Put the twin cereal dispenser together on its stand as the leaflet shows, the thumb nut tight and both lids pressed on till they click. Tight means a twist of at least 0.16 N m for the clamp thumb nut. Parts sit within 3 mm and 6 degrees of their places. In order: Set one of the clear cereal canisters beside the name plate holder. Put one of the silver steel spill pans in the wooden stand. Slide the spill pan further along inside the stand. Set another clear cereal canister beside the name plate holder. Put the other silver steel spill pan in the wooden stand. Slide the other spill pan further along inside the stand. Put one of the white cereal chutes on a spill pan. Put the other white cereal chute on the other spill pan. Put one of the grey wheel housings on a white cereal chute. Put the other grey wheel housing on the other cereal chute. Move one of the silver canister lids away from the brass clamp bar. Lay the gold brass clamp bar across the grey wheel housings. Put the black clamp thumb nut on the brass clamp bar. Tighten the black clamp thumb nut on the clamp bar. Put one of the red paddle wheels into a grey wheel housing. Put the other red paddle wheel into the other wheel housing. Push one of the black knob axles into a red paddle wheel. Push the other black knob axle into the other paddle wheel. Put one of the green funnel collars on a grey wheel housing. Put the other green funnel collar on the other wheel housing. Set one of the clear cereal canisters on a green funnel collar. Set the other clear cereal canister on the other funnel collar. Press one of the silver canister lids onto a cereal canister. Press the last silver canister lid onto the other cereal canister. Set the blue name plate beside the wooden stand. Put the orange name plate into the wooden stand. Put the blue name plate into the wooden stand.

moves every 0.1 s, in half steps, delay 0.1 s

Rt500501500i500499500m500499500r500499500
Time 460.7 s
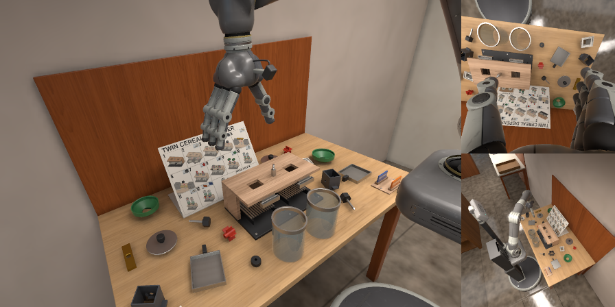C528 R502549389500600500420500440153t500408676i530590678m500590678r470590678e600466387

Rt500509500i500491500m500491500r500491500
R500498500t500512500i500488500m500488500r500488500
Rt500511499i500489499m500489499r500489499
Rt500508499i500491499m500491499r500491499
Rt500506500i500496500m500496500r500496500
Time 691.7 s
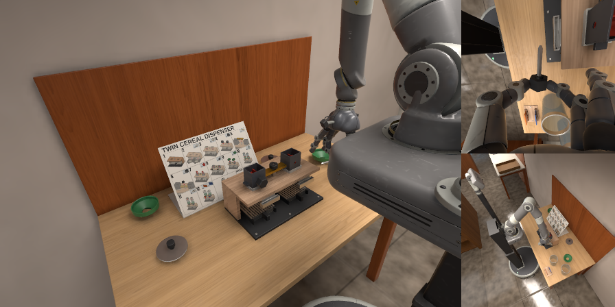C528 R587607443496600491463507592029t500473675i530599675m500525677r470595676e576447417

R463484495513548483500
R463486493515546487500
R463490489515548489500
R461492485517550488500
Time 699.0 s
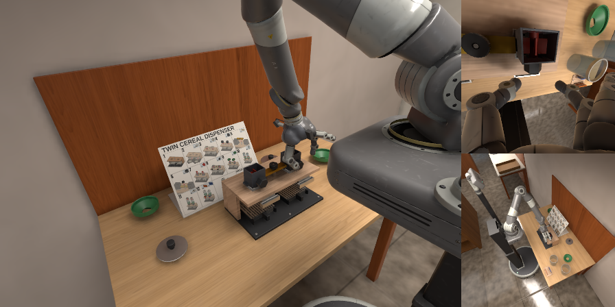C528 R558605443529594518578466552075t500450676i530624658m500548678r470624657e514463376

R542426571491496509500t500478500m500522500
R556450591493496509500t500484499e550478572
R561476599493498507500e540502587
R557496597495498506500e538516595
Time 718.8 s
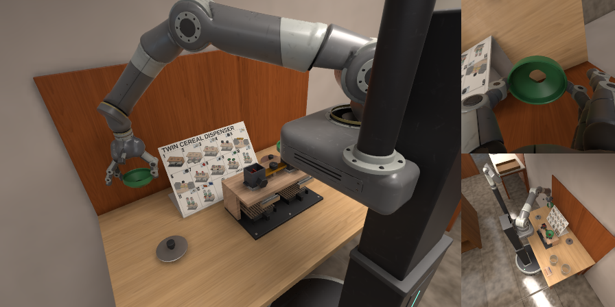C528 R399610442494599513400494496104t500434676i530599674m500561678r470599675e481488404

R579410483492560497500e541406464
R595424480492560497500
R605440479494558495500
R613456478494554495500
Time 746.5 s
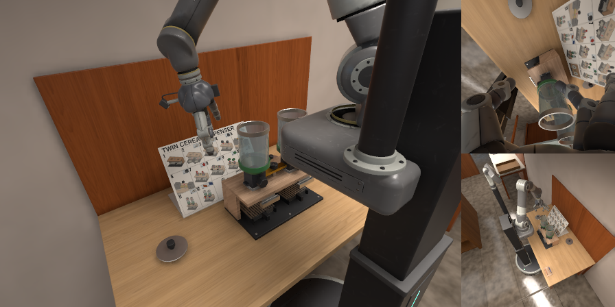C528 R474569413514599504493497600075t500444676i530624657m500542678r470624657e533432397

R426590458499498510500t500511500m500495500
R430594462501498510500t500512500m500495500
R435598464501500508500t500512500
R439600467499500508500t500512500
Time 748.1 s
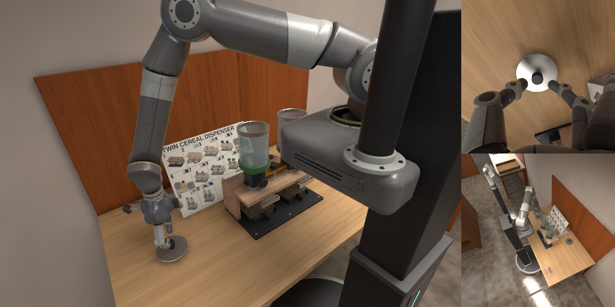C528 R434643392501600504493496600040t500467676i530625657m500530678r470625657e479487391

hold
R500518500498502502500
R502536500
R504540502
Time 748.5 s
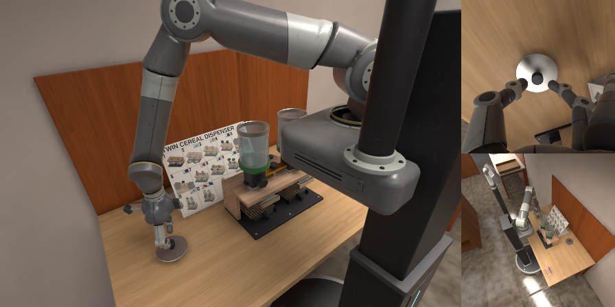C528 R434645391500600504493496600040t500467676i530625657m500530678r470625657e479488391

R502534500
R500520500
hold
hold
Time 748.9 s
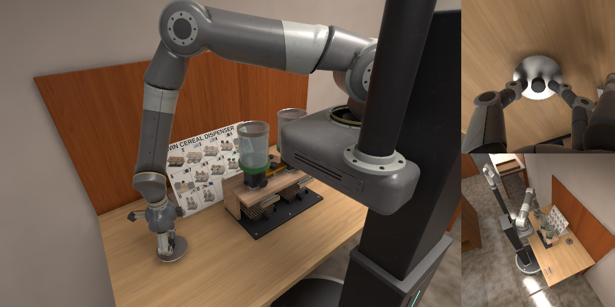C528 R434652391500600503493497600040t500467676i530625657m500530678r470625657e477494391

hold
Rt500505500m500495500
hold
Rt500505500m500495500
Rt500505500m500495500
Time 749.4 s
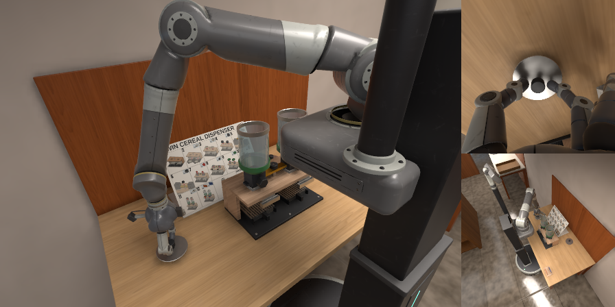C528 R434652392499600503493497600033t500470676i530625657m500527678r470625657e477494391

Rt500505500m500495500
Rt500505500m500495500
Rt500501500m500499500
Rt500510496i500496503m500483493r500496503
Rt500521491i500493506m500468484r500493506
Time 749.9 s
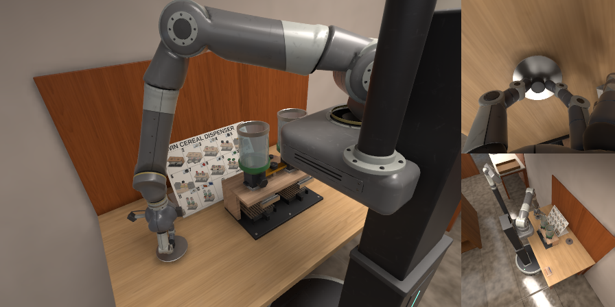C528 R434652392499600503493497600025t500475676i530625657m500523679r470625657e477494391

Rt500529487i500493506m500458477r500493506
R500484500i500492506r500492506e505486510
R500456500i500492506r500492506
R500422502i500492506r500492506
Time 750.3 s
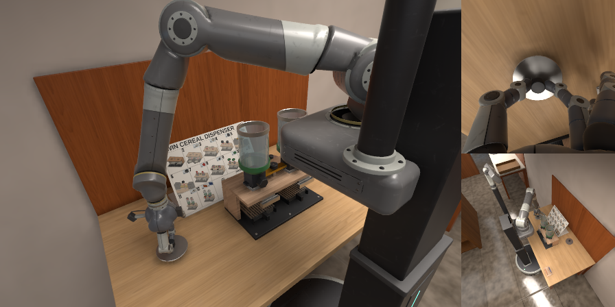C528 R434652392500600503493497600021t500477675i530618662m500521677r470618662e477493392

R506392501i500492505r500492505
R515376507i500492505r500492505
R525372512i500492505r500492505
R534376519i500492505r500492505
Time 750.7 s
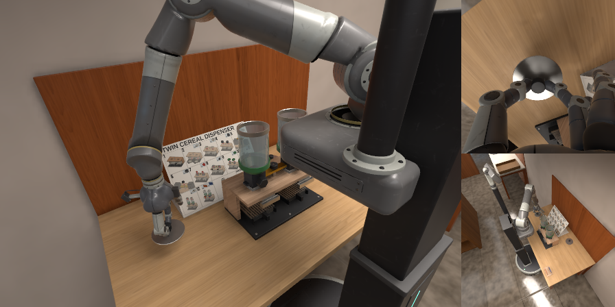C528 R436629392499600503493497600021t500477675i530607670m500521677r470607670e485474393

R540378523i500493504r500492504
R548382524
R555384527e590416518
R561388533r500497501e598422518
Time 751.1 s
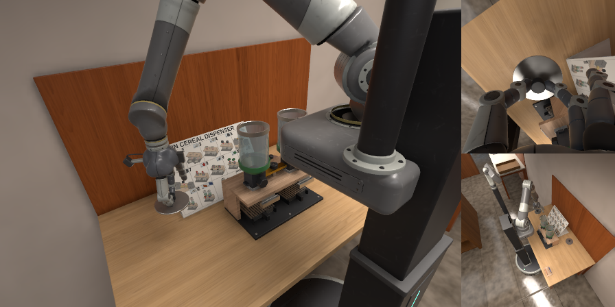C528 R444602397498600503493496600021t500477675i530599675m500521677r470598675e502452395

R565392536
R570396538
R574400540500502498500
R580404541
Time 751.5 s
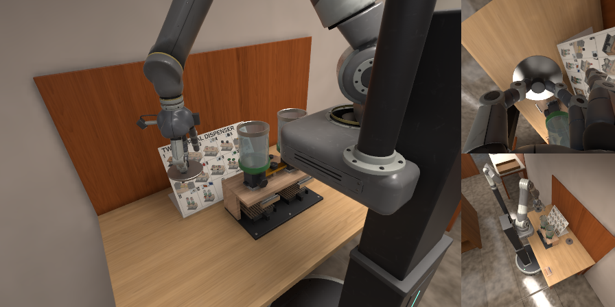C528 R457581404498600504493496600021t500477675i530598675m500521677r470595676e525435397

R584410545
R591420548
R597430552
R603444555
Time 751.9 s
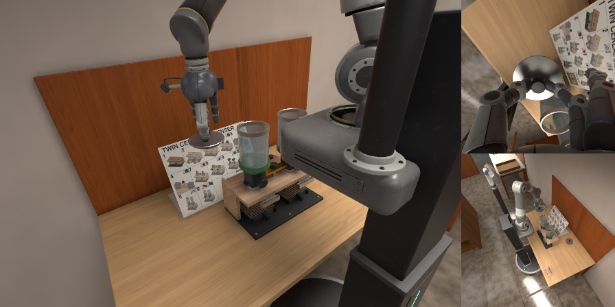C528 R477558414498600504494496600021t500477675i530598675m500521677r470595676e551425391

R609458557
R609478557
R605500557
R578524543
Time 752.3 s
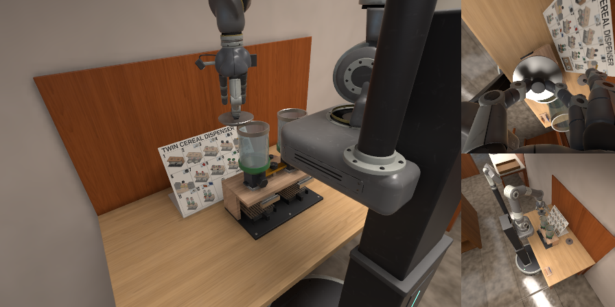C528 R501549427498600503494497600021t500477675i530598675m500521677r470595676e571423382

R536542521
R508540505
R498520500
hold
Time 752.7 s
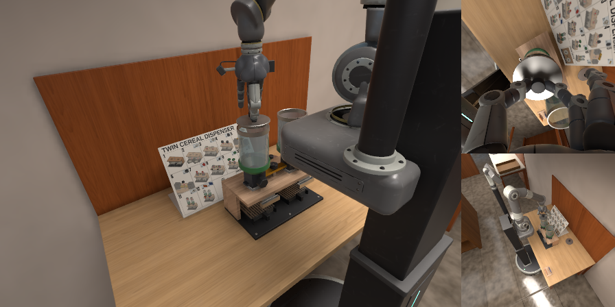C528 R511556432499600503494497600021t500477675i530598675m500521677r470595676e571423383

hold
hold
hold
hold
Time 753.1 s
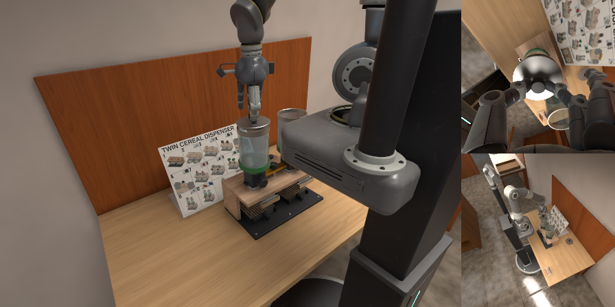C528 R511557432499600503494497600021t500477675i530598675m500521677r470595676e570423383

R500500502500502498500
R498504504
R498510502500500498500
R500512500
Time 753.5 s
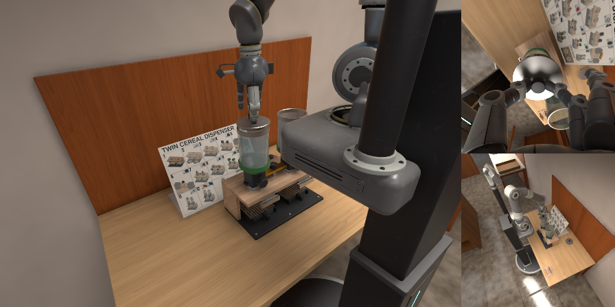C528 R511557433500600503495497600021t500477675i530598675m500521677r470595676e569423384

R502512500
R502512500
R500512500
R500510500
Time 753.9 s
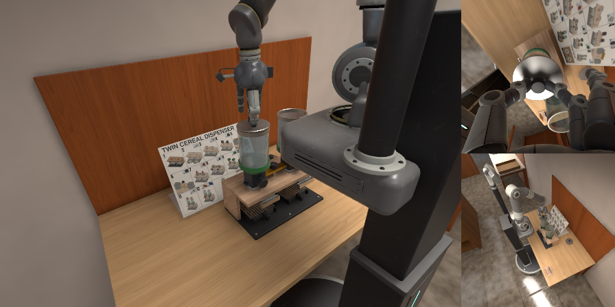C528 R511560433501600503495497600021t500477675i530598675m500521677r470595676e567423386

R500514500
R500518500
hold
hold
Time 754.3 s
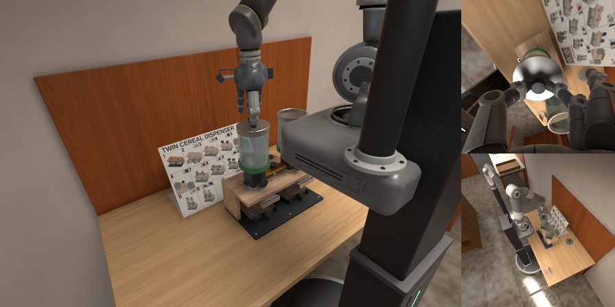C528 R511561433500600504495496600020t500478675i530598675m500521677r470595676e566423386

R502510502
R502506502
R500502500
R500500500
R502498500
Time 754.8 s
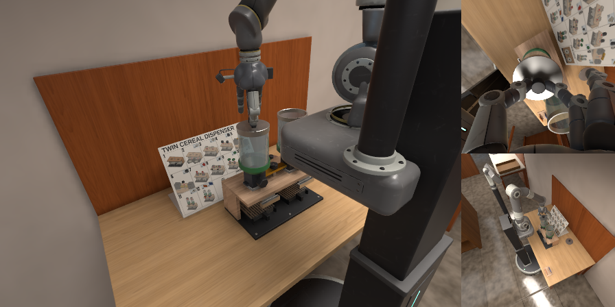C528 R511561433500600503495497600020t500477675i530598675m500521677r470595676e567423386

hold
R500500500
hold
Rt500521491m500468485
Rt500507497m500488496
R500502500t500499500m500501500
Rt500498500m500502500
R500500500t500497500m500503500
Rt500496500m500503500
R500494500t500493500i500513492m500506500r500514493
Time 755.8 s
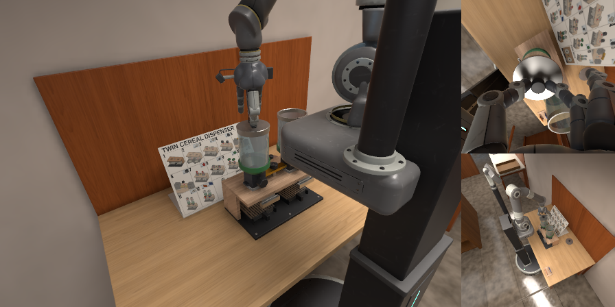C528 R511560433501600503495497600026t500474675i530598675m500524678r470595676e567423386

R502474500i500519488r500520489
R505454506t500496501i500520487r500520488
R513456537500504500500i500514489r500516489
R521474574500506500500i500508493r500511491
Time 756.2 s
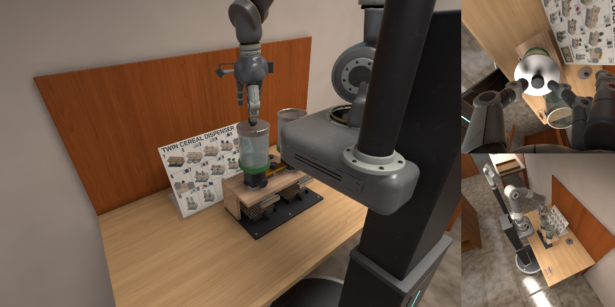C528 R511555433500600503495497600038t500468675i530615665m500529678r470613667e571423383

R525504600498506500500i500505495r500507494
R530528610500506500500
R532540610502506500500r500502498
R533546607502506500500i500501499
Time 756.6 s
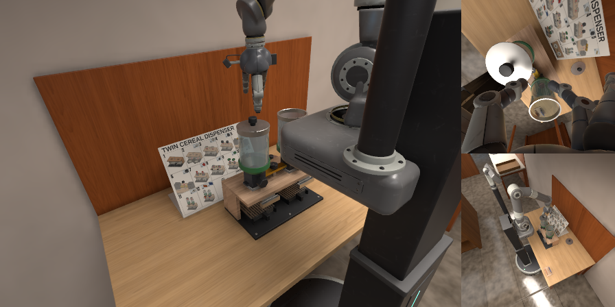C528 R517554453500600503500497600039t500467676i530623658m500530678r470623658e565424391

R531552608502506500500r500501499
R529556608502506500500i500501500
R529560604502506500500
R529564600502506500500
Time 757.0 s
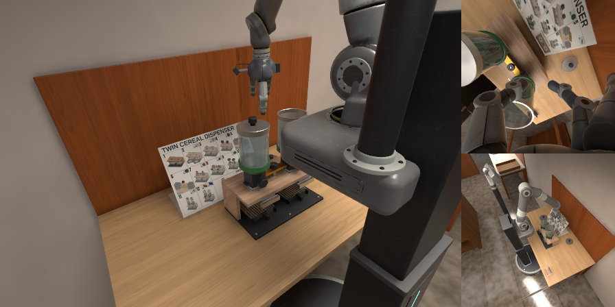C528 R524566477500600502504498600039t500467676i530625656m500530678r470624657e553428410

R529568598504506500500
R528572596504506502500
R526576592504506502500
R526578588502506502500
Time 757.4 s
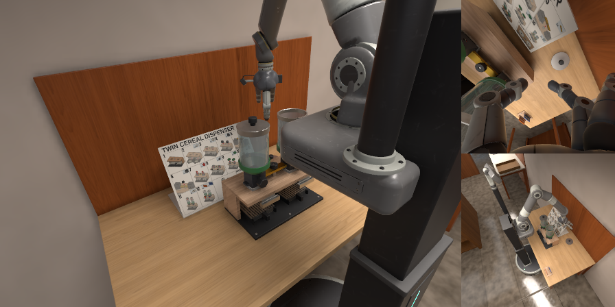C528 R530580498501600502509498600039t500467676i530625657m500530678r470625657e546439431

R521584584502506502500
R519592579504506500500
R518600569504508500500
R515606559504508502500
